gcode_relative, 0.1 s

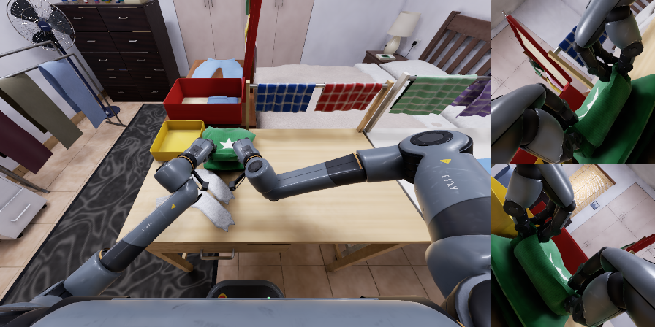R 581 16 865, 55 0 -83, 76 41 51, 1, tips 18 44 121, 25 61 125, 6 62 125, -13 55 122. L 580 140 867, 56 -1 -83, -75 41 -52, 1, tips 18 -45 120, 25 -62 125, 6 -62 125, -13 -56 121. Base. Head 0 50. Camera 127 0 1350, 64 0 -77, 0 -100 0

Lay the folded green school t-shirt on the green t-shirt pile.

T1 G91 G1 X-5.4 Y0.0 Z-3.5 A0.0 B-0.4 C0.0 S0.0
T2 G91 G1 X-5.6 Y0.0 Z-3.8 A0.0 B-0.5 C0.0 S0.0
